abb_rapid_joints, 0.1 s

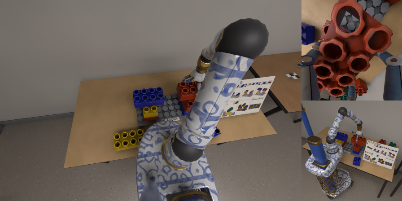R joints 31 28 3 110 -2 42 -28, 442 -206 224, 0 0 -100, 100 1 0, 121, tips 0 -83 145, 50 33 147, -55 31 148. Torso joints 571. Base. Head -8 60. Camera 6 142 859, 50 -7 -87, -14 -99 0
MoveAbsJ [30.6,28.0,2.6,110.1,-1.5,41.7,-27.6], vmax, fine, tool0;
g_MoveTo 120.8;
Set_thumb [0.0,-82.6,145.4];
Set_index [49.6,32.8,147.0];
Set_middle [-54.8,31.5,147.6];
Set_torso [571.4];
Set_base [0.0,0.0,0.0];
Set_head [-8.1,59.9];

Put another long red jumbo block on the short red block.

MoveAbsJ [30.5,28.1,2.9,110.7,-1.5,40.6,-27.8], vmax, fine, tool0;
g_MoveTo 105.8;
Set_thumb [2.0,-61.9,151.5];
Set_index [38.6,13.8,146.0];
Set_middle [-51.7,20.8,147.7];
